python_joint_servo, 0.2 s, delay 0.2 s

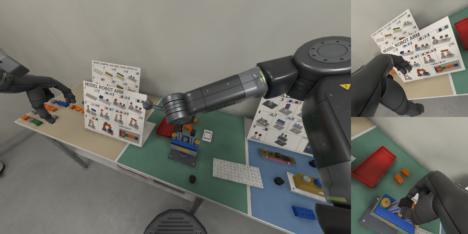R joints 110 14 -111 113 68 -84 120, 427 -20 1056, 0 0 -100, 95 -31 0, 7, tips 16 31 124, 16 60 125, 7 45 63, -10 43 56, -22 42 51. L joints 69 82 -34 125 84 -92 39, 366 360 1215, 0 0 -100, -100 0 0, 76, tips 15 -1 124, 24 -92 125, 6 -92 125, -10 -40 66, -22 -39 59. Torso joints 378. Base. Head 0 45. Camera 73 3 1473, 71 0 -71, 0 -100 0
right.servo_j([1.913, 0.251, -1.943, 1.972, 1.183, -1.473, 2.086])
right.gripper.move(0.007)
right.move_thumb(0.016, 0.031, 0.124)
right.move_index(0.016, 0.060, 0.125)
right.move_middle(0.007, 0.045, 0.063)
right.move_ring(-0.010, 0.043, 0.056)
right.move_little(-0.022, 0.042, 0.051)
left.servo_j([1.197, 1.439, -0.591, 2.176, 1.460, -1.604, 0.673])
left.gripper.move(0.076)
left.move_thumb(0.015, -0.001, 0.124)
left.move_index(0.024, -0.092, 0.125)
left.move_middle(0.006, -0.092, 0.125)
left.move_ring(-0.010, -0.040, 0.066)
left.move_little(-0.022, -0.039, 0.059)
torso.move(0.378)
base.move(0.000, 0.000, 0.000)
head.move(0.001, 0.784)

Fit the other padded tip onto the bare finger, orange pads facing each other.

right.servo_j([1.905, 0.249, -1.948, 1.972, 1.174, -1.472, 2.092])
right.gripper.move(0.009)
right.move_thumb(0.016, 0.030, 0.124)
right.move_index(0.015, 0.062, 0.125)
right.move_middle(0.007, 0.044, 0.064)
right.move_little(-0.021, 0.042, 0.051)
left.move_thumb(0.015, 0.000, 0.124)
left.move_index(0.024, -0.093, 0.125)
left.move_ring(-0.010, -0.040, 0.065)
left.move_little(-0.021, -0.039, 0.059)
head.move(0.000, 0.784)
